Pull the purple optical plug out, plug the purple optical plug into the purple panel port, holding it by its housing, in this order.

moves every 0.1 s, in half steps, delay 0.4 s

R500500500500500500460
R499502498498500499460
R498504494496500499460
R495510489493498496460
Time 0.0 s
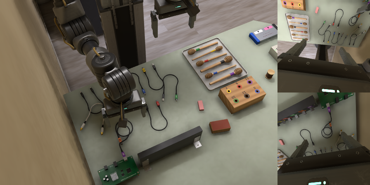C557 R475715362500600500404500471110e435676428 L515668417500600500404500471110e570572417

R495516483488496493460
R491524476481494493460
R489530470476494490469
R488538466472494490500
R487544462469494486500
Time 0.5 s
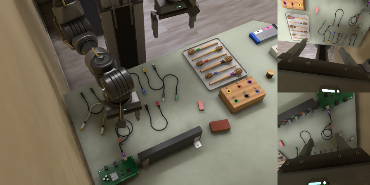C557 R474717360503600494405501470057e434677429 L515668416500600500404500471110e570572417

R485544463467492487500
R485540469469492488500
R488536474474494491500
R492530479479496492500
R494522485484498494500
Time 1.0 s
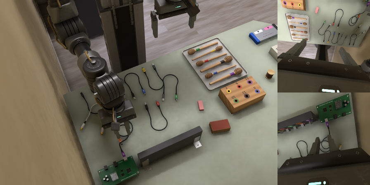C557 R471726352512596473407502464026e427680433 L515668416500600500404500471110e570572417

R495514491489498497500
R498508494493498498500
hold
hold
hold
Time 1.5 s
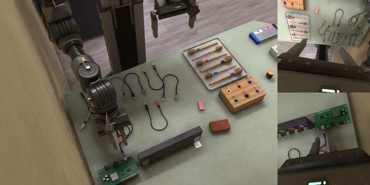C557 R468734346520587455408500460026e419682438 L515668416500600500404500471110e570572417

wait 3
R502502499
R503506497
R504514493
R503518489
R505520488
R505520488
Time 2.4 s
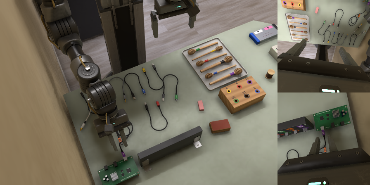C557 R469735345520587455409500460026e419682438 L515668416500600500404500471110e570572417

R504516493
R503510495
hold
hold
hold
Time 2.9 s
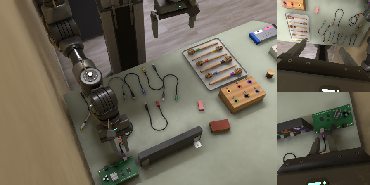C557 R470740343520587455409500460026e420681434 L515668416500600500404500471110e570572417

R500500500498500501474
hold
hold
hold
hold
hold
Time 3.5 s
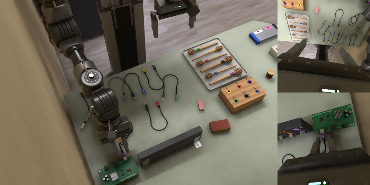C557 R470741342520586454408500460010e420681434 L515668416500600500404500471110e570572417

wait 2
R501500502 L500502500502496499460
R499500504 L499504496504492499460
R497500509 L500508494508486500460
R496500514 L499512490510480499460
R494498523500498500500 L498518488514474498461
R495494533499496498500 L496520487516470497500
R504488543494492495500 L496520487518466497500
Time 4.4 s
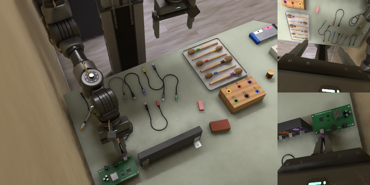C557 R470741342520586453408500460009e420681435 L515668416500600502406501467086e570573417

R513482544489492493500 L495520485518466499500
R523476549483488491500 L496522480518466499500
R531470554478484488500 L496524480518466497500
R537464562475482485500 L494522481518464497500
R540460565474482483500 L493520483518466499500
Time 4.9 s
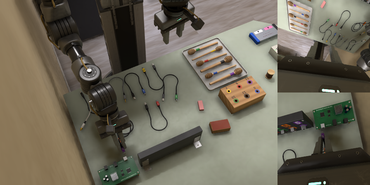C557 R470739349524584452410500456009e416684443 L515673412500599516417509444040e568580415

R543458567472480483500 L495520483518466499500e489520493
R547458565472478483500 L497522482518466497500e483510491
R547458565472480483500 L496522478516466497500e483514492
R544458564472480483500 L494522479516466497500
R542458565472480483500 L494520479518466497500
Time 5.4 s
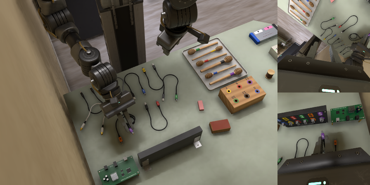C557 R479730365541569441417501444009e408686460 L513679407494594532439522424040e565587413

R539460561475482485500 L494520481518464499500
R532468553479484485500 L492520481518466499500
R527474542482488489500 L494520479518466499500
R519482530488492493500 L493520477518466497500
R511488517493494496500 L494522479518466497500
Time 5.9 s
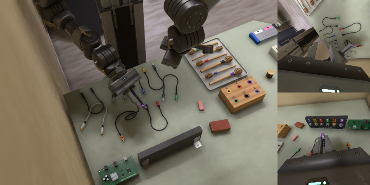C557 R490719382561546435429496430009e402686473 L512684402484588544465537414040e560594412

R507494510497496497500 L492522479518466497500
L491520478518464499500
L493520477518464499500e470530498
L493520477518466497500e469526501
L493520477518466497500e465532502
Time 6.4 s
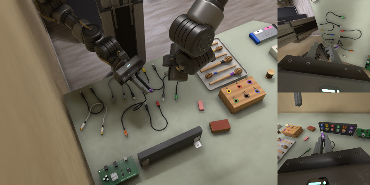C557 R496714390569534436434492425009e400685476 L510690396471581551494552415040e553603411

L493522477518466497500
L493522475518466497500
L493522475518466499500
L491520478516466499500e494536508
L490522482514470498500e507528508
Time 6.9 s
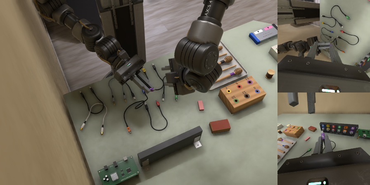C557 R496714390569534436435492425009e400685476 L508695390456572553521566427040e544611411

L487526491512474498500e507528508
L483528499510480499500e506524507
L478526504506488498500e508516506
L479522508502494499500
L484518509
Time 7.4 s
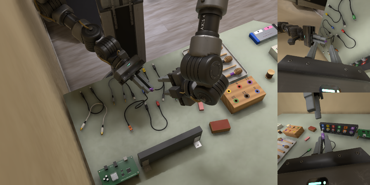C557 R496714390569534436435492425009e400686476 L506700385443566549539574445040e541619413

L492512507
L497504503
hold
hold
hold
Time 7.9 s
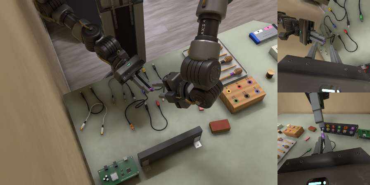C557 R496714390569534436435492425009e400685476 L501707386439564547545577454040e541624414

hold
hold
L500500500
hold
hold
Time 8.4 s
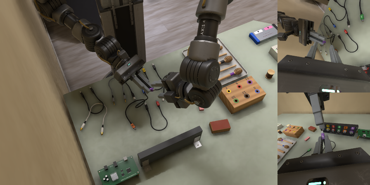C557 R496714390569534436435492425009e400685476 L501707387439564546545576453040e541624414

hold
hold
hold
hold
hold
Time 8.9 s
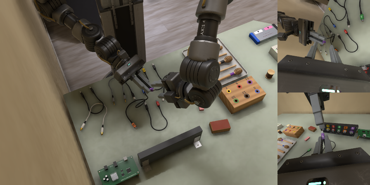C557 R496714390569534436435492425009e400685476 L501707386439564546545576453040e541624414

hold
hold
hold
hold
hold
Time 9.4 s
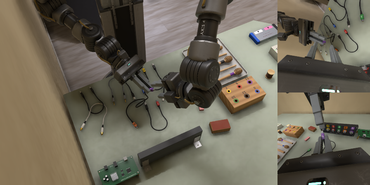C557 R496714390569534436435492425009e400685476 L501707386439564546545576453040e541624414

hold
hold
hold
hold
hold
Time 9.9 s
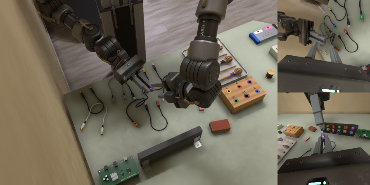C557 R496714390569534436435492425009e400685476 L501707386439564546545576453040e541624414

L497504503
L492508507
L486514510
L483518513
L485516513
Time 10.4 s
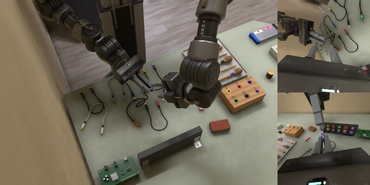C557 R496714390569534436435492425009e400685476 L501707386439564546545576453040e541624415

L490510509
L495506504
hold
L500500500
L500500500500500500460
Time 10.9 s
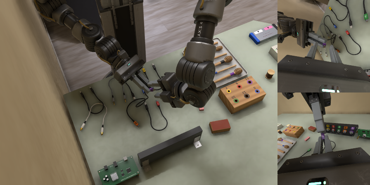C557 R496714390569534436435492425009e400685476 L497711389439564546544576453040e541627415

hold
hold
hold
hold
hold
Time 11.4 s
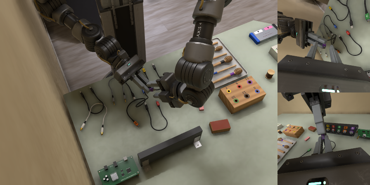C557 R496714390569534436435492425009e400685476 L497711389439564546544576453031e540627416

L501498502
hold
hold
R499502498500500500518
hold
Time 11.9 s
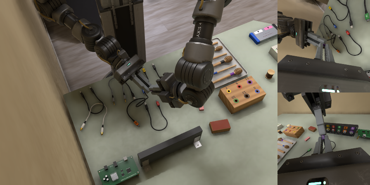C557 R496714390569533436435492425009e400685477 L497711389439564546545576453008e540627415

hold
hold
L500500500503496497500
R502498499 L500500500512488490500
R504500499501500502500 L500500500524476482500
R503500497 L498500501540460472500e486506502
